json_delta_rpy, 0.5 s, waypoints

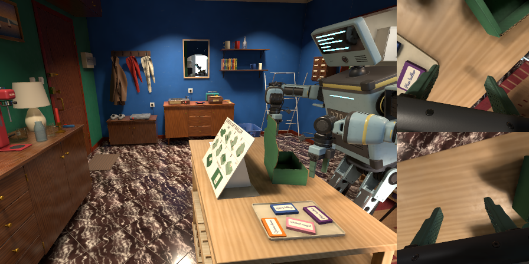R 399 -211 969, 0 0 -100, 0 100 0, 70. L 427 286 934, 0 -1 -100, -92 -40 1, 77. Base. Camera 1020 1053 1351, -11 -96 -28, -99 11 -1

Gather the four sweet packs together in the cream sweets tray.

{"right": {"position": {"x": 0.0, "y": -0.4, "z": 0.6}}, "left": {"position": {"x": 10.5, "y": 74.6, "z": -37.1}, "rotation": {"roll": 0.1, "pitch": 0.1, "yaw": -5.6}, "grip": 0.73}, "base": {"forward": -0.4, "left": 0.4, "turn_left": 0.0}}
